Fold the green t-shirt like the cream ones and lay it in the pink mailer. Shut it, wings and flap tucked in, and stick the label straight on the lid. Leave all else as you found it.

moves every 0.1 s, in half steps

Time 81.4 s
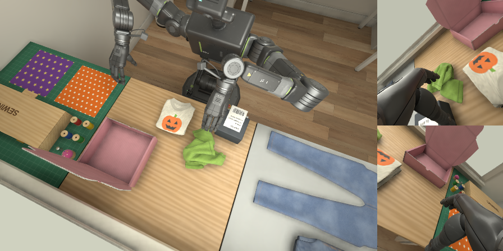C569 R428667380501600500457500410096t515488623i521606624m504606625r487607622l472604602e422615480 L521663320500600500543500590096t515512623i521394624m504394625r487393622l472396602e607636327

R503498501 L503498501
E497490
E488465
R501496502 E478433
L501498502 E469407
E467402
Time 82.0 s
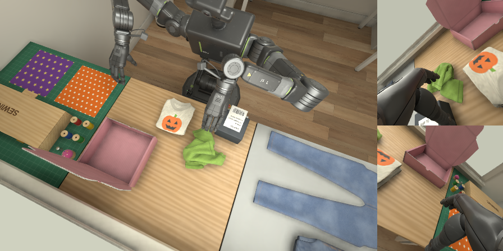C569 R428667380501600500457500410096t515488623i521606624m504606625r487607622l472604602e422615480 L521663320500600500543500590096t515512623i521394624m504394625r487393622l472396602e607636327

E473419
hold
hold
hold
hold
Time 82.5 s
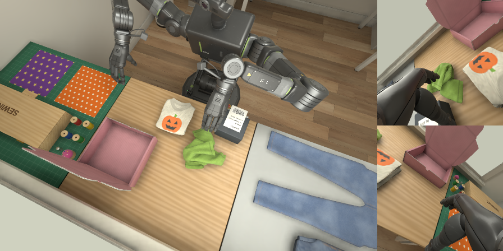C569 R428667380501600500457500410096t515488623i521606624m504606625r487607622l472604602e422615480 L521663320500600500543500590096t515512623i521394624m504394625r487393622l472396602e607636327

hold
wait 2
E502505
E510524
E522555
E536590
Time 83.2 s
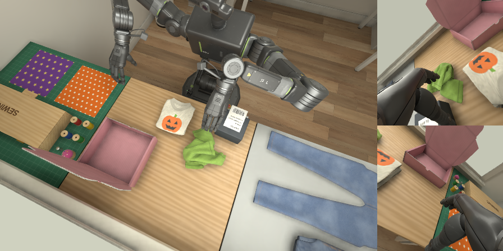C569 R428667380501600500457500410096t515488623i521606624m504606625r487607622l472604602e422615480 L521663320500600500543500590096t515512623i521394624m504394625r487393622l472396602e607636327

E548620
E555637
E556639
E550627
E540600
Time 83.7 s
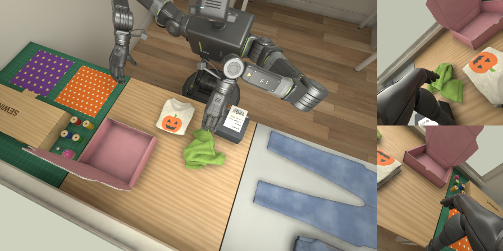C569 R428667380501600500457500410096t515488623i521606624m504606625r487607622l472604602e422615480 L521663320500600500543500590096t515512623i521394624m504394625r487393622l472396602e607636327

E525564
hold
hold
hold
R502498501
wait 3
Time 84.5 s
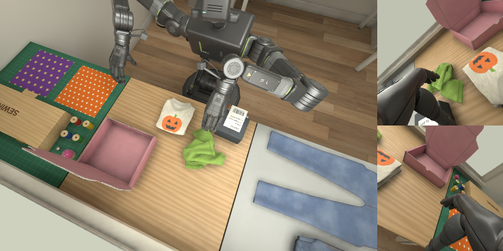C569 R428667380501600500457500410096t515488623i521606624m504606625r487607622l472604602e422615480 L521663320500600500543500590096t515512623i521394624m504394625r487393622l472396602e607636327

R503488503e500492500 L503488503e498504499
R504472505498500501500e501476504 L504472505498500501500e494502500
R504454505e504454505 L504454505e491492505
R504442505e507436502 L504442505498500501500e492480509
R503438503498500501500e508430500 L503436503498500501500e491474511
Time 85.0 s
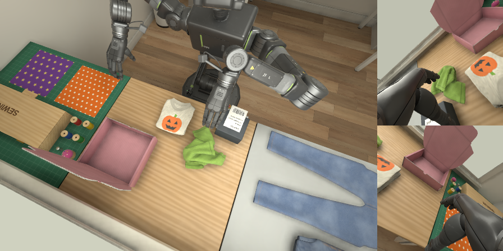C569 R429658380501600499457499410096t515488623i521606624m504606625r487607622l472604602e423608481 L521654321500600499543501590096t515512623i521394624m504394625r487393622l472396602e605634328

R502440501e508428500 L502440501e491470513
R500444500e508428498 L502446499e496466516
R500448500e509428495 L502450499e498466515
R502450499e509432495 L502450499e498464515
R502454501e507438496 L501454502e496468516
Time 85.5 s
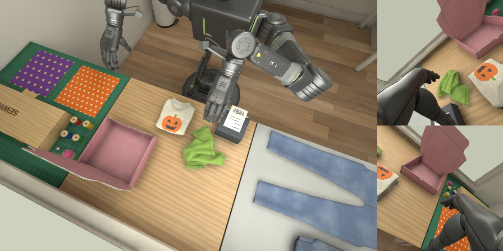C569 R429645380501600498457499410096t515488623i521606624m504606625r487607622l472604602e425591481 L522641321500600499543501590096t515512623i521394624m504394625r487393622l472396602e604625332

R502454501e507438496 L500454500e496468516
R500454500e507438496 L500456500e496468516
R500454500500500500500e507440494 L502456499e496470516
R502456499502500499500e504442493 L502458499502500499500e494474514
R502460499e504442491 L501462498e494478514
